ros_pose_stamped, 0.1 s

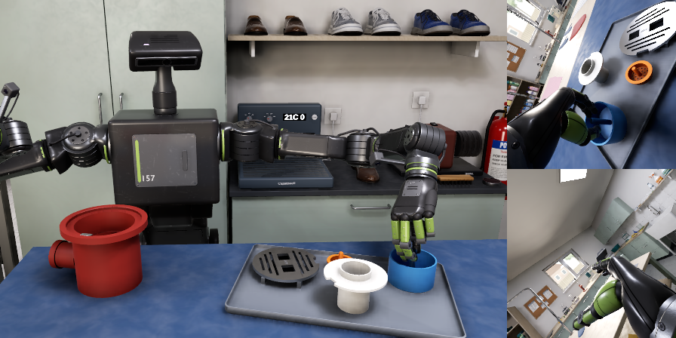R 473 -356 320, 97 21 13, 17 -95 28, 96, tips 15 -12 123, 21 106 124, 4 106 125, -13 107 122, -28 104 102. L 515 498 70, 17 18 -97, -72 70 0, 22, tips 15 -28 124, 24 -65 126, 7 -65 125, -10 -41 66, -21 -39 60. Camera 1288 106 488, -95 10 -30, 11 99 0
right_pose: {position: {x: 0.4732, y: -0.3558, z: 0.3199}, orientation: {x: 0.639, y: 0.163, z: 0.751, w: 0.026}}
right_gripper: {position: 0.0960}
right_thumb: {thumb_x: 0.0149, thumb_y: -0.0120, thumb_z: 0.1231}
right_index: {index_x: 0.0211, index_y: 0.1056, index_z: 0.1242}
right_middle: {middle_x: 0.0039, middle_y: 0.1063, middle_z: 0.1253}
right_ring: {ring_x: -0.0126, ring_y: 0.1067, ring_z: 0.1216}
right_little: {little_x: -0.0282, little_y: 0.1044, little_z: 0.1022}
left_pose: {position: {x: 0.5151, y: 0.4981, z: 0.0705}, orientation: {x: -0.385, y: 0.914, z: 0.050, w: 0.116}}
left_gripper: {position: 0.0221}
left_thumb: {thumb_x: 0.0150, thumb_y: -0.0283, thumb_z: 0.1243}
left_index: {index_x: 0.0236, index_y: -0.0653, index_z: 0.1258}
left_middle: {middle_x: 0.0065, middle_y: -0.0655, middle_z: 0.1250}
left_ring: {ring_x: -0.0097, ring_y: -0.0405, ring_z: 0.0664}
left_little: {little_x: -0.0213, little_y: -0.0390, little_z: 0.0597}

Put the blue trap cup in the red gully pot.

left_pose: {position: {x: 0.5157, y: 0.4981, z: 0.0698}, orientation: {x: -0.386, y: 0.914, z: 0.050, w: 0.116}}
left_gripper: {position: 0.0185}
left_thumb: {thumb_x: 0.0150, thumb_y: -0.0313, thumb_z: 0.1243}
left_index: {index_x: 0.0236, index_y: -0.0613, index_z: 0.1248}
left_middle: {middle_x: 0.0065, middle_y: -0.0630, middle_z: 0.1250}
left_ring: {ring_x: -0.0097, ring_y: -0.0406, ring_z: 0.0664}
left_little: {little_x: -0.0211, little_y: -0.0389, little_z: 0.0602}
